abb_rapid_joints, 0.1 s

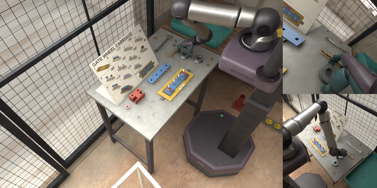R joints -19 90 -35 110 -21 -59 47, 455 -89 822, 0 1 -100, 100 0 0, 72, tips 15 4 124, 24 91 125, 6 92 125, -10 40 65, -21 39 59. Torso joints 883. Base. Camera -75 898 1883, 42 -42 -81, -76 -65 -6
MoveAbsJ [-18.6,90.1,-35.2,109.8,-21.0,-58.8,47.2], vmax, fine, tool0;
g_MoveTo 72.4;
Set_thumb [15.5,4.0,124.3];
Set_index [23.8,90.8,125.3];
Set_middle [5.8,92.1,124.9];
Set_ring [-10.3,40.2,65.4];
Set_little [-21.3,39.1,59.2];
Set_torso [883.4];
Set_base [0.0,0.0,0.0];

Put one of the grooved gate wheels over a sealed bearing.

MoveAbsJ [-18.5,90.6,-35.0,109.2,-20.7,-58.7,47.0], vmax, fine, tool0;
g_MoveTo 58.5;
Set_thumb [15.5,13.0,124.3];
Set_index [23.8,81.5,125.3];
Set_middle [5.8,82.9,124.9];
Set_ring [-10.2,40.2,66.3];
Set_little [-21.3,38.9,58.8];
Set_base [0.2,0.2,0.0];
